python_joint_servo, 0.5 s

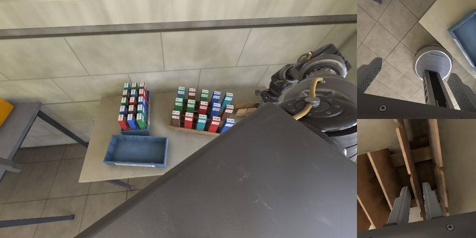R joints 56 76 -123 50 -28 29 24, 248 -792 899, -1 1 -100, 87 -49 -1, 22. L joints 128 48 -123 126 -73 18 164, 431 329 1237, 0 0 -100, 0 -100 0, 110. Torso joints 936. Base. Head -35 57. Camera 108 -40 1618, 44 -31 -84, -57 -82 0
right.servo_j([0.985, 1.321, -2.153, 0.867, -0.489, 0.508, 0.415])
right.gripper.move(0.022)
left.servo_j([2.226, 0.832, -2.141, 2.199, -1.272, 0.308, 2.859])
left.gripper.move(0.110)
torso.move(0.936)
base.move(0.000, 0.000, 0.000)
head.move(-0.605, 1.001)

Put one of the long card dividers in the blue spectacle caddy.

right.servo_j([0.921, 1.287, -2.138, 0.822, -0.437, 0.528, 0.449])
left.servo_j([2.226, 0.831, -2.141, 2.198, -1.272, 0.309, 2.859])
